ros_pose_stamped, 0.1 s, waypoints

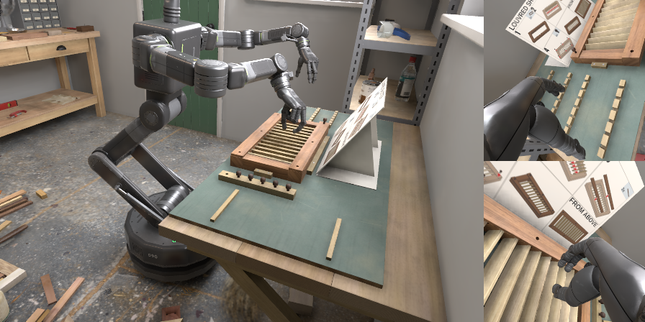R 554 -167 898, -8 -18 -98, 94 -35 -1, 30, tips 15 24 124, 24 69 125, 6 69 126, -10 41 66, -21 39 59. L 547 339 963, 0 -1 -100, -66 75 0, 96, tips 15 12 123, 24 -106 124, 6 -106 125, -10 -40 66, -22 -39 60. Base. Camera 642 -1271 1333, -20 86 -47, 97 26 5
right_pose: {position: {x: 0.5539, y: -0.1668, z: 0.8978}, orientation: {x: 0.817, y: 0.568, z: -0.083, w: 0.051}}
right_gripper: {position: 0.0300}
right_thumb: {thumb_x: 0.0154, thumb_y: 0.0241, thumb_z: 0.1243}
right_index: {index_x: 0.0238, index_y: 0.0691, index_z: 0.1253}
right_middle: {middle_x: 0.0058, middle_y: 0.0691, middle_z: 0.1256}
right_ring: {ring_x: -0.0101, ring_y: 0.0407, ring_z: 0.0656}
right_little: {little_x: -0.0212, little_y: 0.0394, little_z: 0.0591}
left_pose: {position: {x: 0.5472, y: 0.3394, z: 0.9634}, orientation: {x: 0.351, y: -0.936, z: 0.002, w: 0.002}}
left_gripper: {position: 0.0960}
left_thumb: {thumb_x: 0.0154, thumb_y: 0.0121, thumb_z: 0.1231}
left_index: {index_x: 0.0236, index_y: -0.1056, index_z: 0.1243}
left_middle: {middle_x: 0.0062, middle_y: -0.1063, middle_z: 0.1254}
left_ring: {ring_x: -0.0098, ring_y: -0.0401, ring_z: 0.0661}
left_little: {little_x: -0.0216, little_y: -0.0391, little_z: 0.0598}
base: {forward: 0.0000, left: 0.0000, turn_left: 0.000}

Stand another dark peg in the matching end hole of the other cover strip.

right_pose: {position: {x: 0.5307, y: -0.2187, z: 0.8958}, orientation: {x: 0.855, y: 0.510, z: -0.087, w: 0.045}}
right_gripper: {position: 0.0297}
right_thumb: {thumb_x: 0.0157, thumb_y: 0.0248, thumb_z: 0.1243}
right_index: {index_x: 0.0238, index_y: 0.0686, index_z: 0.1253}
right_middle: {middle_x: 0.0058, middle_y: 0.0700, middle_z: 0.1257}
right_little: {little_x: -0.0218, little_y: 0.0396, little_z: 0.0587}
left_pose: {position: {x: 0.5474, y: 0.3392, z: 0.9629}, orientation: {x: 0.350, y: -0.937, z: -0.004, w: 0.002}}
left_thumb: {thumb_x: 0.0156, thumb_y: 0.0116, thumb_z: 0.1230}
left_index: {index_x: 0.0235, index_y: -0.1058, index_z: 0.1247}
left_middle: {middle_x: 0.0061, middle_y: -0.1065, middle_z: 0.1257}
left_ring: {ring_x: -0.0099, ring_y: -0.0404, ring_z: 0.0656}
left_little: {little_x: -0.0214, little_y: -0.0391, little_z: 0.0599}
base: {forward: 0.0000, left: 0.0006, turn_left: 0.001}
